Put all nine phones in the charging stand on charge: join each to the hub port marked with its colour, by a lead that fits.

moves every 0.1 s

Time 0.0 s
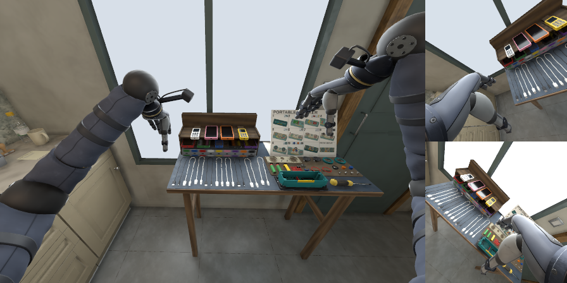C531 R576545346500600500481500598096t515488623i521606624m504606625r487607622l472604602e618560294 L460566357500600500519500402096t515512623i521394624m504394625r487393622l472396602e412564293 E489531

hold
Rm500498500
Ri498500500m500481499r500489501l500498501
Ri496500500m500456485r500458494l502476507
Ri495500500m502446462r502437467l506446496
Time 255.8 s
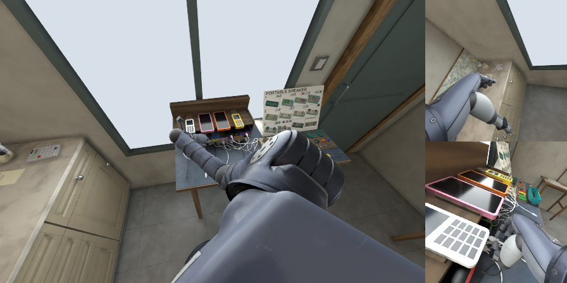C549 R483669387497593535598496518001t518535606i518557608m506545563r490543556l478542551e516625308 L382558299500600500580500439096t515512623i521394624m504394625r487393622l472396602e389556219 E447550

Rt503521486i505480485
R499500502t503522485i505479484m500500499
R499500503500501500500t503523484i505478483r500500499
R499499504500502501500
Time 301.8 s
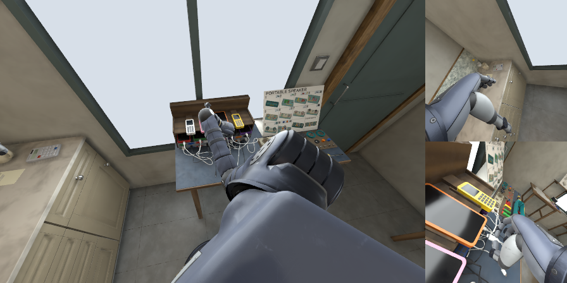C549 R521654388503599510599496515001t518535606i521557608m507545562r490543556l478542551e522627305 L382558299500600500580500439096t515512623i521394624m504394625r487393622l472396602e389556219 E447550

R499500508
R499500508500501500500
R499500506
R499500504
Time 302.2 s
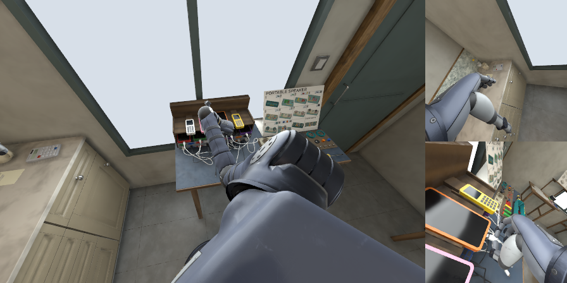C549 R520654391503599510599496513001t518535606i521557608m507545562r490543556l478542551e520625308 L382558299500600500580500439096t515512623i521394624m504394625r487393622l472396602e389556219 E447550

R499499503
R499499503t504513493
R499499503
R499499503
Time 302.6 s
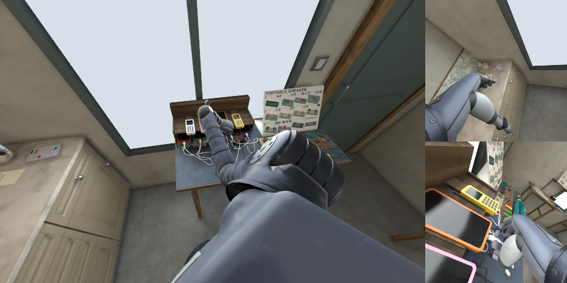C549 R520654392503599510599496513001t520535606i521557608m507545562r490543556l478542551e520624310 L382558299500600500580500439096t515512623i521394624m504394625r487393622l472396602e389556219 E447550

R499500503
hold
hold
hold
hold
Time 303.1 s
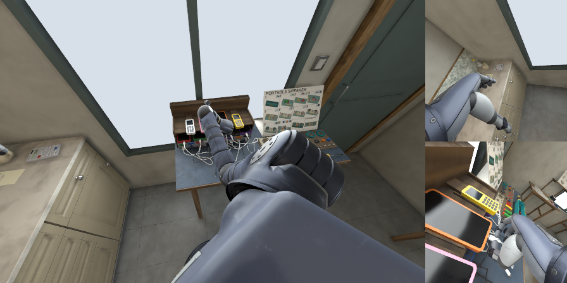C549 R520654393503599510599496513001t520535606i521557608m507545562r490543556l478542551e519624310 L382558299500600500580500439096t515512623i521394624m504394625r487393622l472396602e389556220 E447550

Rt503515492i501485490
Rt504522486i503479484m500500501
R499500503500502500500t504523484i504478483
R500499503500503500500t503525483
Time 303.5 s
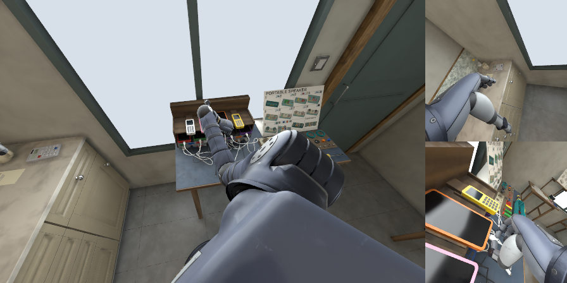C549 R520654393503599510599496511001t520535606i518557608m507545563r490543556l478542551e519624310 L382558299500600500580500439096t515512623i521394624m504394625r487393622l472396602e389556220 E447550

R500499504500503500500
R500499505501504500500
R500499505501504500500
R500500506500504500500
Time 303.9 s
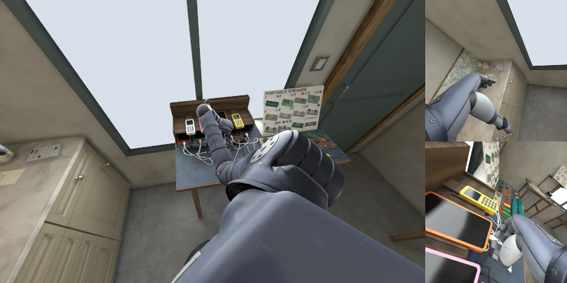C549 R519654394504599510600496507001t520535607i518557609m507545563r490543556l478542551e517623312 L382558299500600500580500439096t515512623i521394624m504394625r487393622l472396602e389556220 E447550

R500500507500504500500e489495505
R500500507500503500500e488495504
R500500507500503500500e493496504
Re496497504
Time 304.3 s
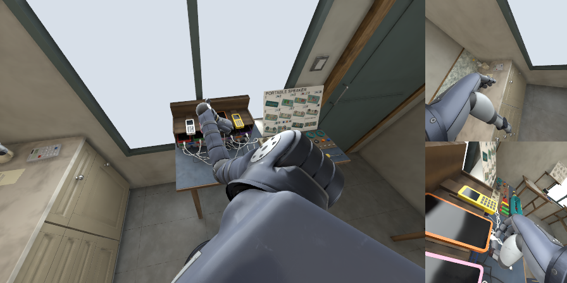C549 R519654394504599509600496502000t520536607i518557609m507545563r490543556l478542551e514622314 L382558299500600500580500439096t515512623i521394624m504394625r487393622l472396602e389556220 E447550

hold
hold
R502500507501499500500
R502500507501498500500
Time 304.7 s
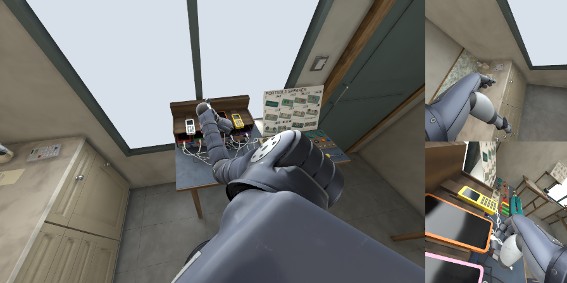C549 R519654395504599510600496502000t519535607i518557609m507545563r490543556l478542551e514622313 L382558299500600500580500439096t515512623i521394624m504394625r487393622l472396602e389556220 E447550

R503500506500497500500
R503499505500497500500
hold
R502499504500499499500
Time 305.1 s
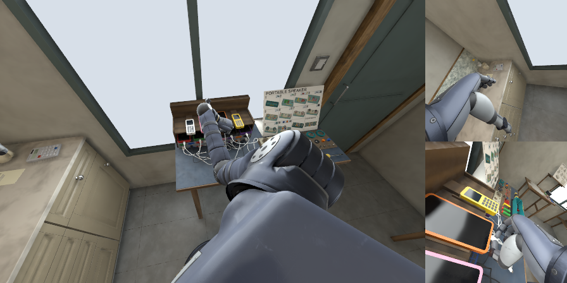C549 R519653395503599510600496505000t519535607i518557609m507545563r490543556l478542551e514622312 L382558299500600500580500439096t515512623i521394624m504394625r487393622l472396602e389556220 E447550

hold
hold
hold
R502500505
hold
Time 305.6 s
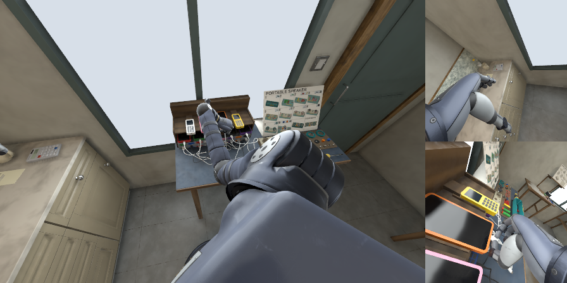C549 R520654395504599510600495506000t519535607i518557609m507545563r490543556l478542551e515622313 L382558299500600500580500439096t515512623i521394624m504394625r487393622l472396602e389556220 E447550

R503499505
hold
hold
R502499505
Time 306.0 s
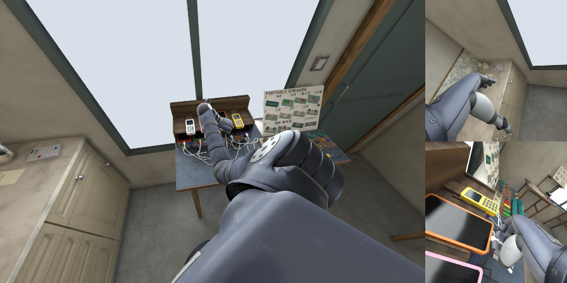C549 R520653395504599510600495506000t519535607i518557609m507545563r490543556l478542551e515622313 L382558299500600500580500439096t515512623i521394624m504394625r487393622l472396602e389556220 E447550

R502499505
Rt504525482i506477481m500500499
hold
hold
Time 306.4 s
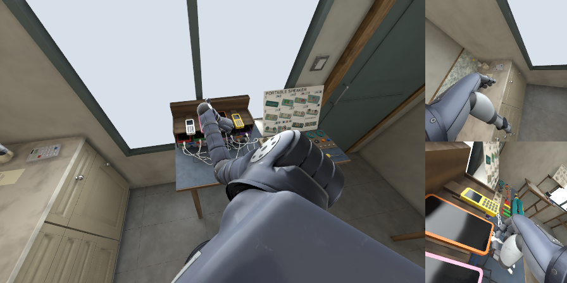C549 R520653395504599510600495506000t518536607i518557609m507545563r490543556l478542551e515622313 L382558299500600500580500439096t515512623i521394624m504394625r487393622l472396602e389556220 E447550

hold
hold
R501500503t502514492i503487492
R502500501t500499500i500499500
R502500500t500498500i500501500
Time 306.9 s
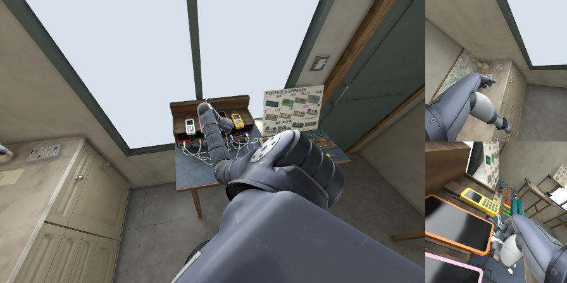C549 R520653395504599510600495506001t517535607i518557609m507545562r490543556l478542551e515622312 L382558299500600500580500439096t515512623i521394624m504394625r487393622l472396602e389556220 E447550

R502499499t500497500i499503500
R501498497t500496500i499505500
R501496495t500496500i499506499m500499503r500499502l500499501
R501495491t500498500i500504499m500499507r500498504l500500503
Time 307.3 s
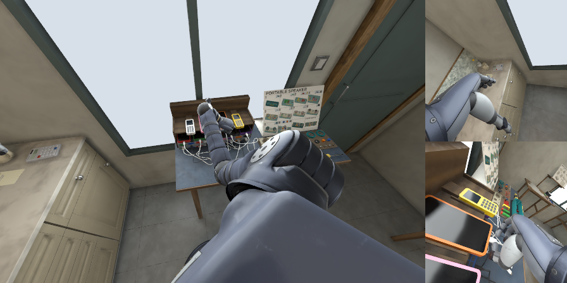C549 R521652394504599510600495506007t517531607i518562609m507544563r490542557l478542551e515623311 L382558299500600500580500439096t515512623i521394624m504394625r487393622l472396602e389556219 E447550

R502495488i500501499m500498507r500499503l500499503
R503496483500497500500m500500506r500499506l501498506
R504496479500493500500m500500505
R504497479500484500500r500499505l500500503
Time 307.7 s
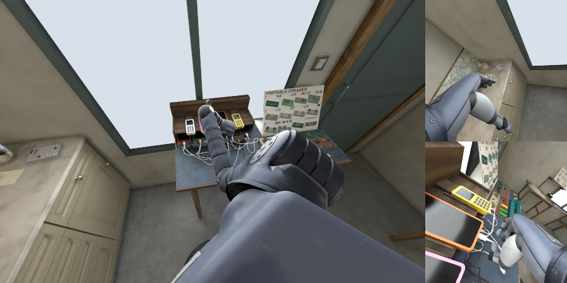C550 R522650387504599510599495511008t517530607i518563608m507543572r490540563l478539557e518626304 L382558299500600500580500439096t515512623i521394624m504394625r487393622l472396602e389556219 E447550

R503499480500475500500r500500502l500500502
R503500481500468500500r500500502e538512467
R503502483499465500500r500500501e544509467
R503505485500465500500e553503472
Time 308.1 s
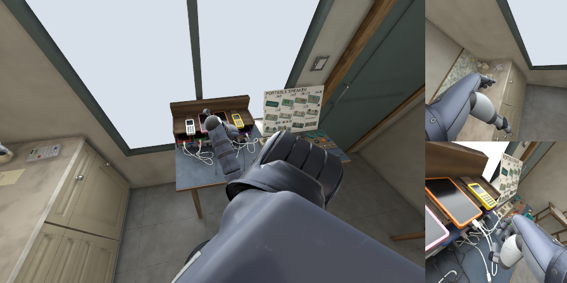C549 R523651379499599510584495554008t517530607i518563608m507543573r490540566l478539559e533632290 L382558299500600500580500439096t515512623i521394624m504394625r487393622l472396602e389556219 E447550

R502509486500464500500e567496479
R501512486500464500500m500500501e567490481
R501515486499464501500e557486480
R500517487499464501500e552481481
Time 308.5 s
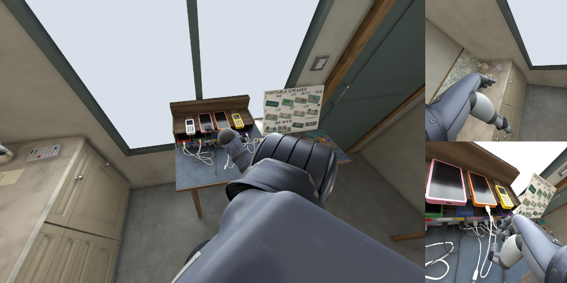C549 R523655373495600508549495587008t517530607i518563608m507543574r490540566l478539559e560628281 L382558299500600500580500439096t515512623i521394624m504394625r487393622l472396602e389556219 E447550

R500518489500464501500e551477487
R500519490500465501500e550472495
R501520490500465501500e549468504
R501520491500464501500e547462515
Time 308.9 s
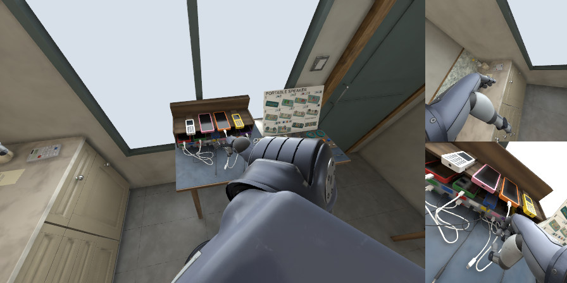C549 R523664367491600503489496599008t517530607i518563608m507543574r490540566l478539559e582616279 L382558299500600500580500439096t515512623i521394624m504394625r487393622l472396602e389556219 E447550

R501519492500464501500e545455529
R500518492500464501500e541445546
R501518493500465501500e530439559
R501516495500470501500e514441563
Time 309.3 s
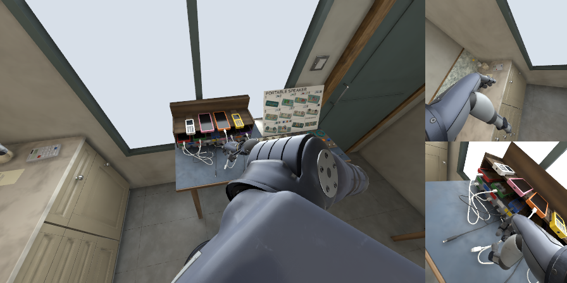C549 R522672362490600498438496579008t517530607i518563608m507543574r490540566l478539559e599594297 L382558299500600500580500439096t515512623i521394624m504394625r487393622l472396602e389556219 E447550

R501513496500476500500e499445565
R500512497500478500500e484445571
R500510498500482500500
R500508499500486500500e469464552
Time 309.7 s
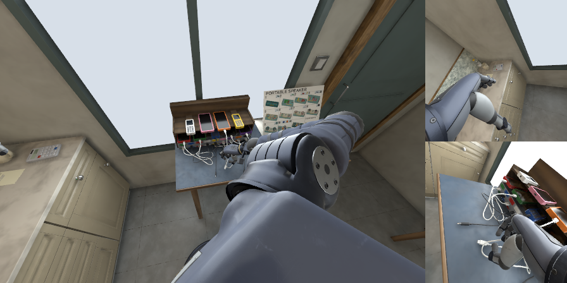C549 R522678360492600495416496554008t517530607i518563608m507543574r490540566l478539559e593572325 L382558299500600500580500439096t515512623i521394624m504394625r487393622l472396602e389556219 E447550

R500507498500487500500e471476538
R502505499500488500500
R503507499500488500500
R502508497500490500500
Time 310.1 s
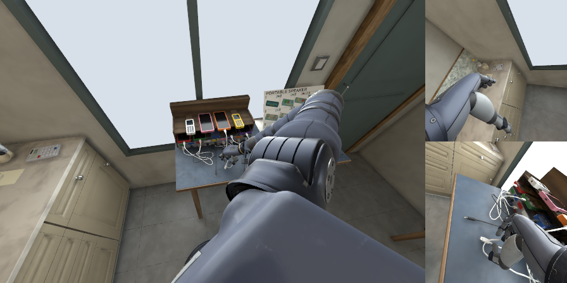C549 R523681359492600494407495537008t517530607i518563608m507543574r490540566l478539559e584565337 L382558299500600500580500439096t515512623i521394624m504394625r487393622l472396602e389556219 E447550

R501508497500494500500
R501507498499497500500
R500504499
hold
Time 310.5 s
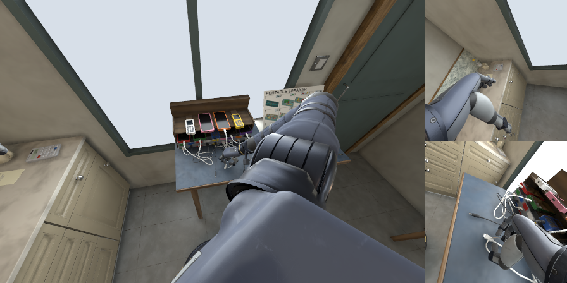C549 R523683359493599493405495531008t517530607i518563608m507543574r490540566l478539559e582568338 L382558299500600500580500439096t515512623i521394624m504394625r487393622l472396602e389556219 E447550

hold
R496501494501501500500
R493503490501502499500
R494505488500502499500
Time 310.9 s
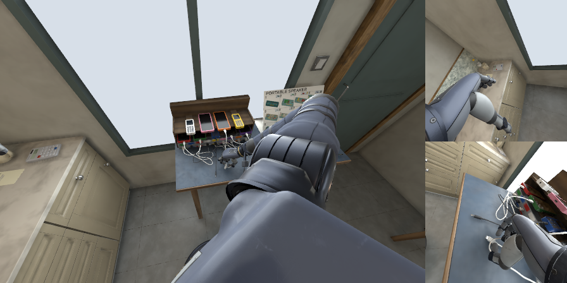C549 R521684357493600493405496532008t517530607i518563608m507543574r490540566l478539559e583569336 L382558299500600500580500439096t515512623i521394624m504394625r487393622l472396602e389556219 E447550

R493506489
R496509493
R498509498
R500507501
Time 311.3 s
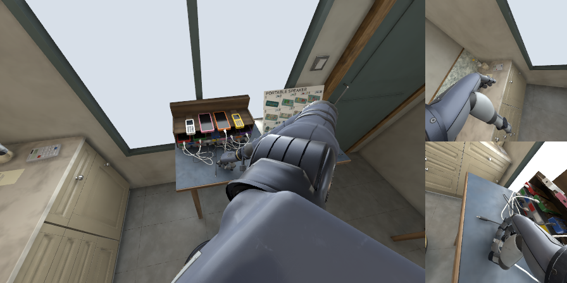C549 R520688354493600493406496533008t517530607i518563608m507543574r490540566l478539559e584573335 L382558299500600500580500439096t515512623i521394624m504394625r487393622l472396602e389556219 E447550

R501505503
R502503506
R503501509
R504501511
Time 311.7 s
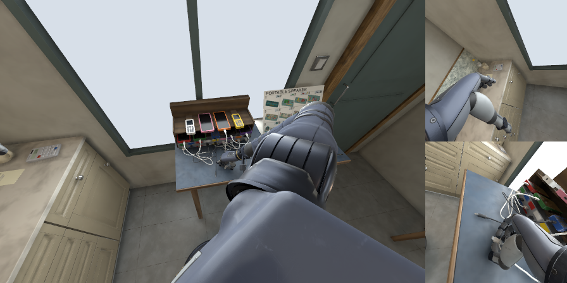C549 R520689356493600493406496533008t518531606i518563608m507543574r490540566l478539559e582574336 L382558299500600500580500439096t515512623i521394624m504394625r487393622l472396602e389556219 E447550

R505500512
R504500510
R502500506
R501499500
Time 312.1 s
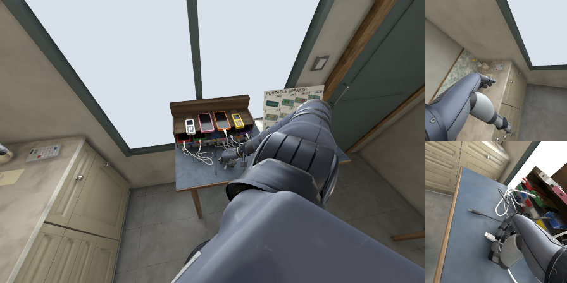C549 R522689360493600493406496533007t518531606i518563608m507543574r490540566l478539559e581573337 L382558299500600500580500439096t515512623i521394624m504394625r487393622l472396602e389556219 E447550

R499498496
R498499495
R498501495
R498503497
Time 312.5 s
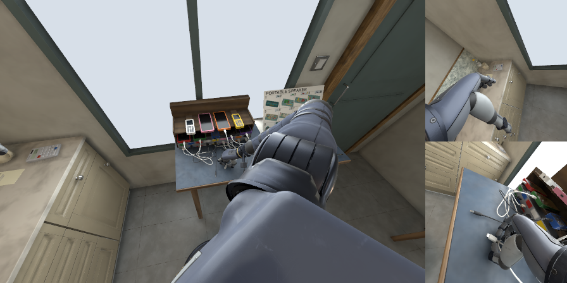C549 R521689358493600493406496533008t518531607i518563608m507543574r490540566l478539559e581573336 L382558299500600500580500439096t515512623i521394624m504394625r487393622l472396602e389556219 E447550

R500505498
hold
R500504500t500500501
hold
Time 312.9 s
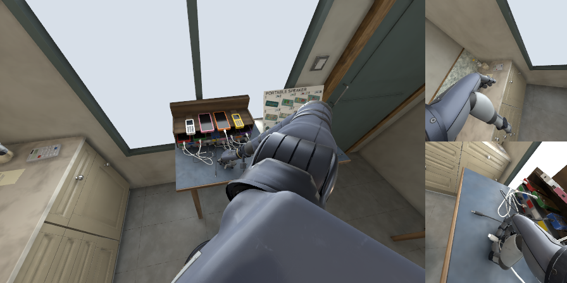C549 R521689358493600493406496533007t517531605i518563608m507543574r490540566l478539559e581574337 L382558299500600500580500439096t515512623i521394624m504394625r487393622l472396602e389556220 E447550

hold
Rt500503501i500496500
Rt500504501i500495500
hold
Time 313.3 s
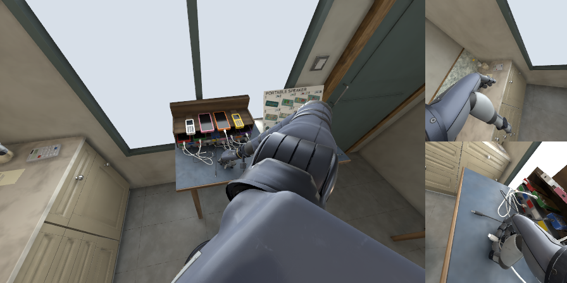C549 R521689358493600493406496533003t517533605i518559608m507543574r490540566l478539559e581574337 L382558299500600500580500439096t515512623i521394624m504394625r487393622l472396602e389556220 E447550

Rt500503501i500495500
Ri500495500
Rt501500500i500498499
Rt501506497i502493496m500500498r500500498l501500498
Rt501511495i502489494m500500497r500500497
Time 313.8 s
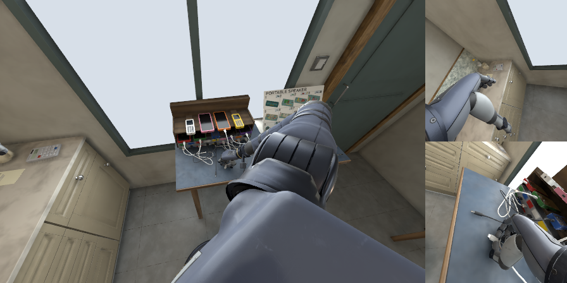C549 R521689358493600493406496533001t518534605i519557607m507543574r490540566l478539559e581574337 L382558299500600500580500439096t515512623i521394624m504394625r487393622l472396602e389556219 E447550

R501501499t501513494i502487493m500500497r500500497l501500497
R501500499m500500497r500500497
R500499499m500500497r500500497l501500498
R499497499m500500497r500500497l500500498
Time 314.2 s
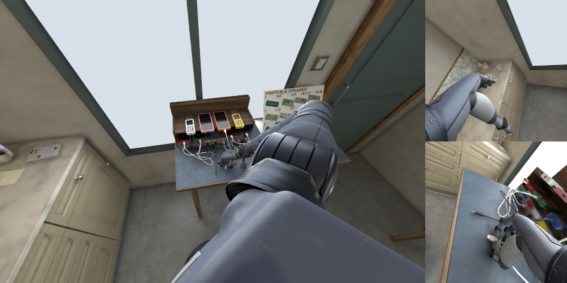C549 R521689358493600493406496533000t518535606i523556608m507543570r490540562l479539556e582574336 L382558299500600500580500439096t515512623i521394624m504394625r487393622l472396602e389556219 E447550

R499497497
R498497494t502513493i499487492m500500497r500501497l500500498
R497497490
R496496488m500500497r500501498l500501498
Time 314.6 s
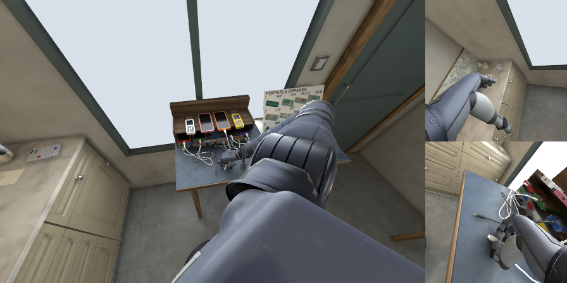C549 R520688356493600493406496533000t517535606i519557608m507543567r490540559l479540553e583573335 L382558299500600500580500439096t515512623i521394624m504394625r487393622l472396602e389556219 E447550

R496497487
R497496487t502514493m500501498r500501498
R496494486500502500500
R493491485500506500500m500501499r499501499l500501499
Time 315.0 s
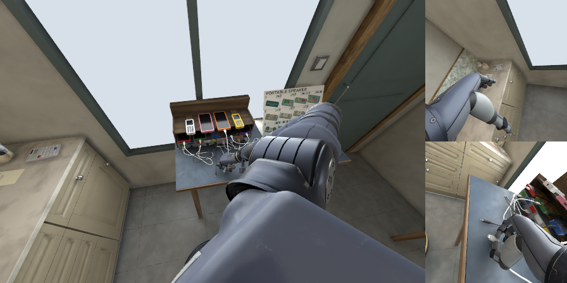C549 R518686350493600493406496534001t517535606i518557609m507544564r490542557l478541552e587574331 L382558299500600500580500439096t515512623i521394624m504394625r487393622l472396602e389556219 E447550

R492489489500512501500
R493488496500517500500
R491485500500522500500
R488480502500527500500
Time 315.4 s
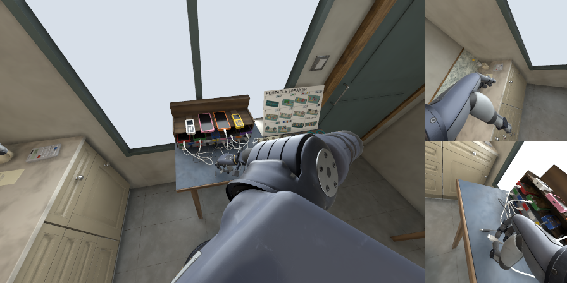C549 R515681347492600494415496552001t517535606i518557609m507544563r490542556l478542551e598587309 L382558299500600500580500439096t515512623i521394624m504394625r487393622l472396602e389556219 E447550

R486477503501530500500
R484475504501531500500
R484476504501532500500e464549447
R485477506500532499500
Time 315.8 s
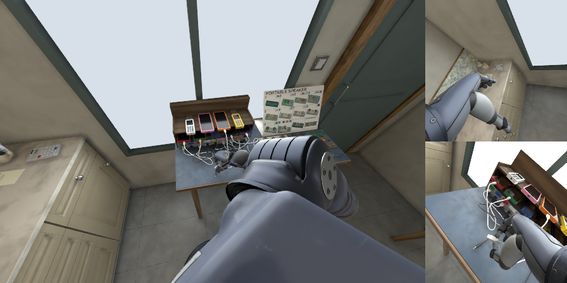C549 R509670348490599499452496588001t517535606i518557609m507544563r490542556l478542551e589610280 L382558299500600500580500439096t515512623i521394624m504394625r487393622l472396602e389556219 E447550

R486479507500531500500
R489483508501531500500
R491486509501531500500e459524497
R491488511500531500500e467517514
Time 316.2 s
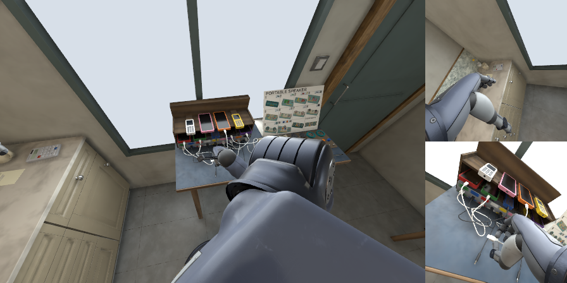C549 R505663351491600504499496600001t517535606i518557609m507544563r490542556l478542551e570624271 L382558299500600500580500439096t515512623i521394624m504394625r487393622l472396602e389556219 E447550

R492489514500530499500e468515522
R493490515500530499500e467513527
R493491518501531500500e464511529
R492491520501531500500
